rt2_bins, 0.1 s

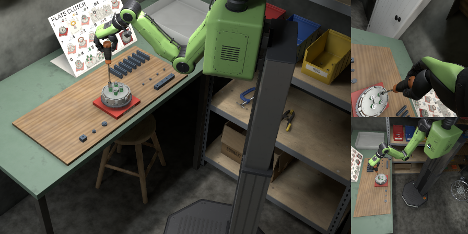R 549 -201 1163, 3 -20 -98, 99 14 0, 24, tips 14 25 124, 23 65 126, 5 63 124, -10 43 56. Base. Camera -8 1325 2317, 12 -72 -69, -98 -20 4

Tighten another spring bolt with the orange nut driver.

0 128 128 128 131 129 124 230 128 128 128 128 128 128 128 128 128 128 128 128 128 128 128
